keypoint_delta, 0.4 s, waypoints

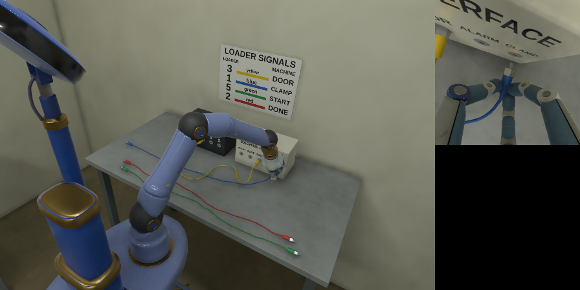R 281 809 1003, 29 90 32, 74 0 -67, 8, tips 0 -17 146, 6 6 144, -8 6 143. Base. Camera 874, 2 55 83, 100 -3 0

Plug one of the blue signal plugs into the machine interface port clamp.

R507500511506499496494499506t500520490i484489487m515489489 B500500500
